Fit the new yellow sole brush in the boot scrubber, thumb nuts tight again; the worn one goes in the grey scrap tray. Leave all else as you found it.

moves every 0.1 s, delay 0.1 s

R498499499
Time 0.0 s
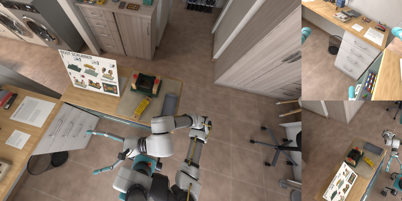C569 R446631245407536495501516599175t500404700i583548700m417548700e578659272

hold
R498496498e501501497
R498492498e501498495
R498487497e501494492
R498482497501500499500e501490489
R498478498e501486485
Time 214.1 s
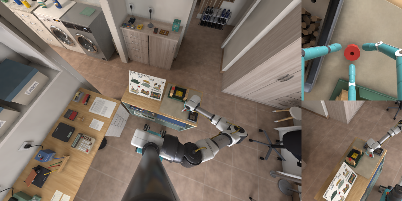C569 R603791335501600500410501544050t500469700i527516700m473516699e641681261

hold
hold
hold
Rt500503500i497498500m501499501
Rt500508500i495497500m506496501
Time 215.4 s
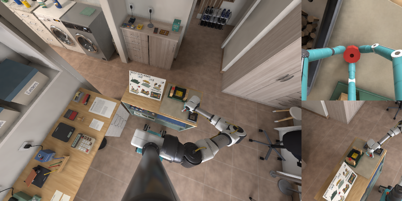C569 R603793335501600500410501545030t500479698i519511699m482511699e641682261

R499474500500498500500i480488493m520488493
R499461503500488500500t500516495i480487492m520488492e506479497
R499453506500476500500i479487492m521488492
R500450511499464500500
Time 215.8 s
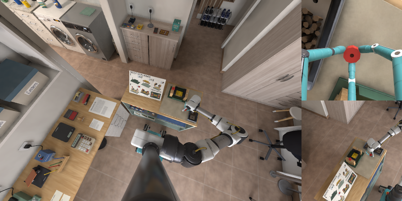C569 R603787335501600500409501542030t500479698i518511699m482510699e642680260

R500451516499455500500t500517495i478486491m522487491
R501455521499450500500i477486491
R501460526499447500500t500519494i476485490m524486490
R502468530499446500500t500520493i474484489m526484489
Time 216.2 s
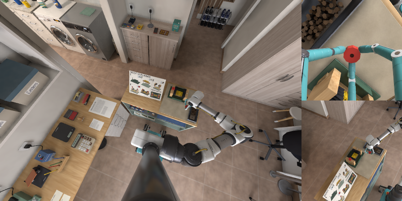C569 R604773339501600500400501502029t500479698i518511699m483511699e643672262

R503476534499445500500e493485524
R504483537499445500500t500520494e491488526
R504488539500445500500e488490531
R504493541500445500500
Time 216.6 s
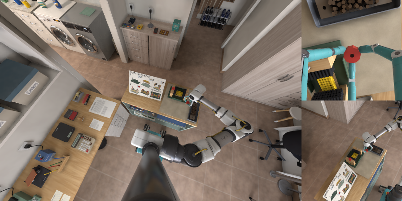C569 R605765349500600499415500448029t500480698i518511699m483511699e641668269

R505496543500446500500
R505497546500446500500
R505498549501447500500
R505498550501451500500
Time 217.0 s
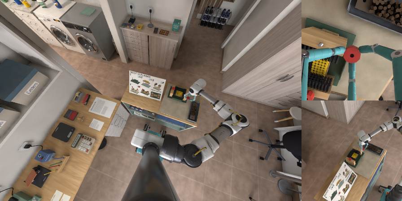C569 R607764362500600499456499410029t500480698i518511699m483511699e636666279

R505498547501458499500
R504498534501471499500
hold
R500498507
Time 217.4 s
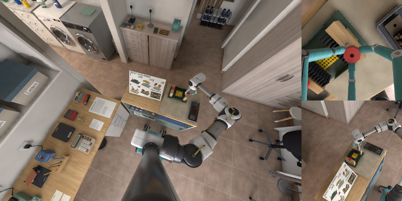C569 R609764376500600499501499400029t500480698i518511699m483511699e629667289

hold
hold
hold
R499501500500499500500e498499503
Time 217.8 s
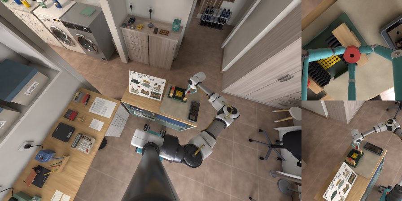C569 R610764378501600500507500400029t500480698i518511699m483511699e628667291

R500504500
R500506500500498501500
R499507499
R499509499
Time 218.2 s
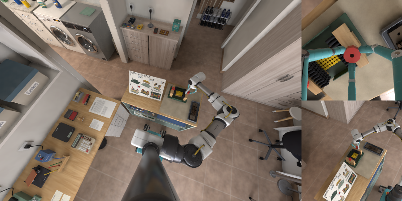C569 R610765378500600500509500400029t500480698i518511699m483511699e628668291

R498510499
R498508499
R498505499
Ri473484489m527485489
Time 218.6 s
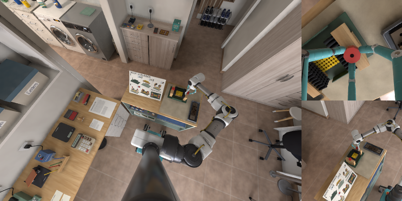C569 R610768378500600500509500400029t500480698i518511699m483511699e628669291

hold
hold
R499500499500523500500
R499500499500546500500e500502500
